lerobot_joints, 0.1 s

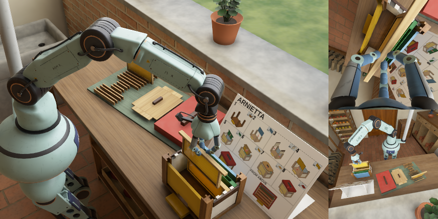R joints 39 43 67 2 66 -55, 481 -394 252, -1 -1 -100, 97 25 -1, 18, tips 0 -16 148, 14 10 147, -14 10 147. Torso joints 315. Base. Camera 81 -1082 1131, 27 70 -66, 93 -36 0
{"j1.pos": 39.1, "j2.pos": 43.5, "j3.pos": 67.0, "j4.pos": 2.3, "j5.pos": 66.2, "j6.pos": -54.6, "grip.pos": 12, "thumb_x.pos": 0.0, "thumb_y.pos": -15.8, "thumb_z.pos": 147.6, "index_x.pos": 14.0, "index_y.pos": 10.3, "index_z.pos": 147.0, "middle_x.pos": -13.9, "middle_y.pos": 10.4, "middle_z.pos": 146.8, "t1.pos": 314.5, "forward.pos": 0.0, "left.pos": 0.0, "turn_left.pos": 0.0}

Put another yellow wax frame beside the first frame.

{"j1.pos": 39.0, "j2.pos": 45.2, "j3.pos": 68.2, "j4.pos": 2.6, "j5.pos": 63.3, "j6.pos": -54.7, "grip.pos": 2, "thumb_x.pos": 0.0, "thumb_y.pos": 3.1, "thumb_z.pos": 137.6, "index_x.pos": 8.2, "index_y.pos": -3.1, "index_z.pos": 141.5, "middle_x.pos": -7.7, "middle_y.pos": -3.0, "middle_z.pos": 141.0, "t1.pos": 314.6, "forward.pos": 0.0, "left.pos": 0.1, "turn_left.pos": 0.0}
